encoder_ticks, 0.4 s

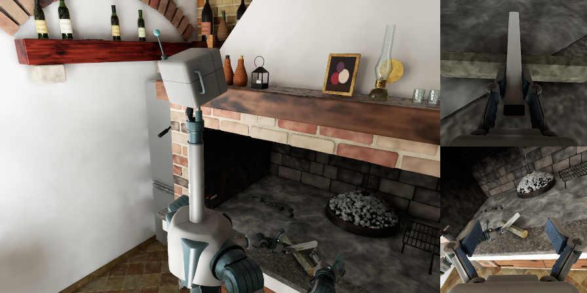R joints 0 20 12 139 -121 56 4, 459 -203 397, 82 57 -7, 51 -78 -37, 96. L joints 23 17 -23 69 -158 21 1, 678 205 73, 88 -22 -43, -24 -97 0, 21. Torso joints 569. Base. Camera -396 -807 1177, 48 82 -32, 86 -50 0
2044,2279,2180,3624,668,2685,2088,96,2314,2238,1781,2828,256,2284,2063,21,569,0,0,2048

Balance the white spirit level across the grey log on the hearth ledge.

2044,2279,2180,3624,668,2685,2088,96,2314,2237,1782,2830,254,2286,2063,45,569,0,0,2048
